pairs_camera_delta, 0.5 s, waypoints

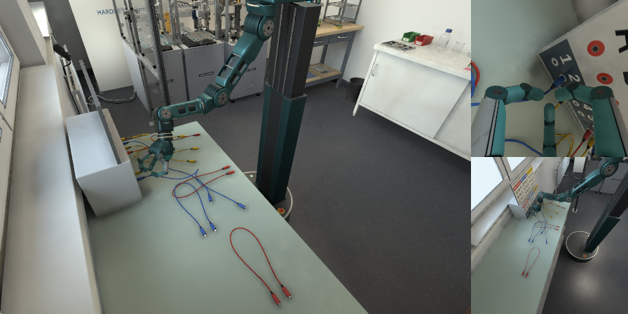R -353 64 1036, -54 81 23, -79 -58 18, 20, tips 0 -18 136, 16 9 136, -16 9 137. Base. Camera 792, 2 -76 -64

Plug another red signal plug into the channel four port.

position x=+73 y=-10 z=+2 rotation rx=+1.1 ry=-33.4 rz=-24.5 grip=-1 thumb thumb_x=+0 thumb_y=+0 thumb_z=+0 index index_x=+0 index_y=+0 index_z=+0 middle middle_x=+1 middle_y=+0 middle_z=+0 | base forward=+0 left=+0 turn_left=+0.0
